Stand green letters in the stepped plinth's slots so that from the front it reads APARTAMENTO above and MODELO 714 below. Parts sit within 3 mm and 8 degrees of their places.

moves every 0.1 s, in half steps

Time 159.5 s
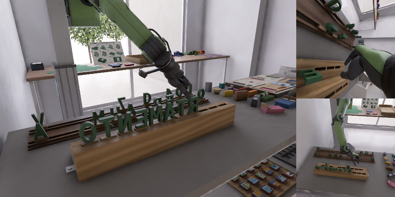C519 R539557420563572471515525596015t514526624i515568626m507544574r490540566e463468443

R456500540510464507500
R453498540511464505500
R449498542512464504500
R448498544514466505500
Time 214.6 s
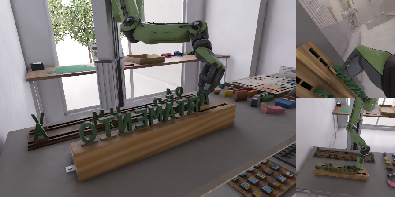C519 R548545396465590475551496414002t515535624i516559625m506544571r490540564e488495466

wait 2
R500504500
R500514500e497516500
R502522501e497526500
R502520501e498524499
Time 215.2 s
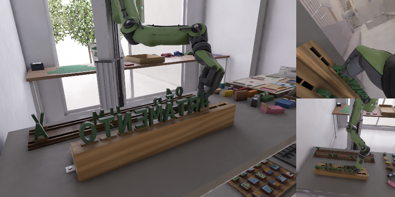C519 R548548396465590475551496414002t515535624i516559625m506544571r490540564e488498466

R500508500500498500500
hold
R499500502500500500500
hold
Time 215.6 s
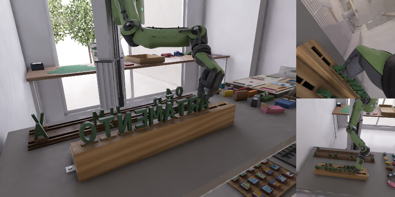C519 R548549396465590474552495415002t515535624i516559625m506544571r490540564e488499466

hold
Rt500501500
Ri500499500
Rt500499500i500501500
Rt500498500i500503500
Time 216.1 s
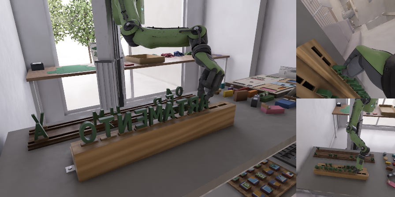C519 R548549396465590474552495415002t515534624i516559625m506544571r490540564e488499466

Rt500496500i499504500
Rt500494500i499506500
Rt500494500i499506500m500500502r500500501
Ri500505500r500500502
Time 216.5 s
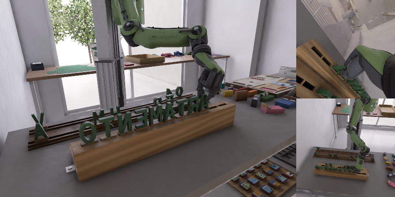C519 R548550396465590474552496415011t515528624i515565625m506544572r490540564e488499466

Rm500500502
Rt500499500
hold
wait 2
R500492500e500492500
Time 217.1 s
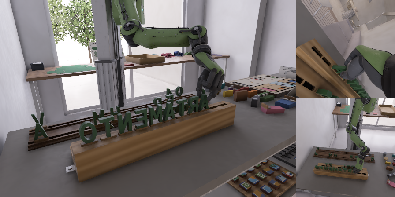C519 R548549396465590474552496415015t515526624i515568625m506544574r490540566e488499466

R500478500e500478500
R500466500e500466500
R499464502e500462500
R499472502e500472500
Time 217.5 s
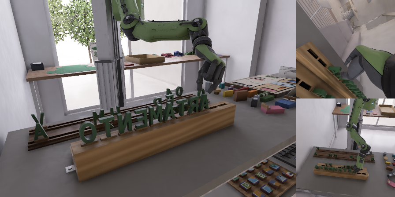C519 R548542396465590474552495415015t515526624i515568625m506544574r490540566e488493466

hold
hold
hold
hold
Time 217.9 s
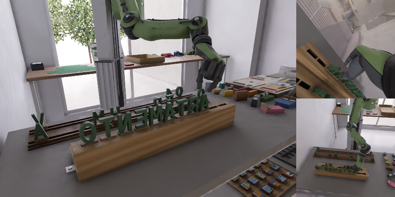C519 R548542396465590474552496414015t515526624i515568625m506544574r490540566e488492466

hold
R482498521496500499500
R462500542494502498500
R446506557494502498500
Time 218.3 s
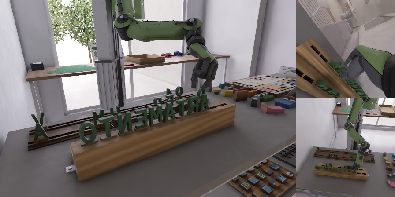C519 R544542400466590472551493414015t515526624i515568625m506544574r490540566e480493466

R441512564494502498500
R441520571
R442526572501500498500
R442528572504500498500
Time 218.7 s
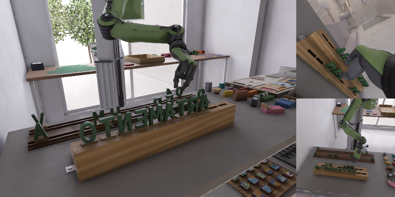C519 R531546415467589470551490415015t515526624i515568625m506544574r490540566e462492466

R441528571505500496500
R442530572507500498500
R444532570510502497500
R452534559511502498500
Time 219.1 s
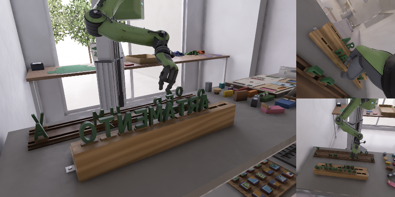C519 R517552432470592475550493414015t515526624i515568625m506544574r490540566e448488466

R463536547511502498500
R479540529511502498500
R491540513508500499500
R499536504507500500500
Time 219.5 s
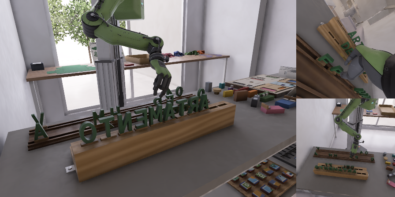C519 R512560437470594481550498413015t515526624i515568625m506544574r490540566e444489470

R500528503506500499500
R499516502503500500500
R500504500
hold
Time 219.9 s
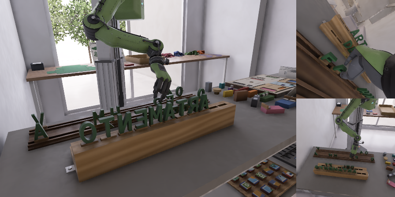C519 R512564437470594483550500413015t515526624i515568625m506544574r490540566e444492472

hold
Rt500504500i500496500
Rt500505500i500495500
Ri500495500
Rt500504500i500495500
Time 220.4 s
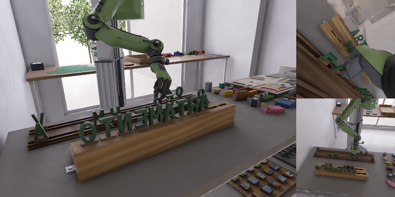C519 R512564437470594483550500413007t515531624i515563625m506544574r490540566e444492472

Rt500504500i500495500
Rt500504500i501495500
Rt500504500i501495500
Rt500502500i500498500
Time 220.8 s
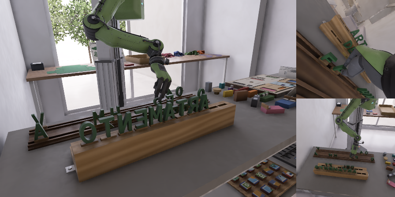C519 R513564437471594483550500413002t515534625i516558626m506544574r490540566e444492472

R500498500i500498499
R500486503499500502500t500501499m500500499r500500499
R503470502495500504500m500500498r500500498
R511458498494502505500t500502499
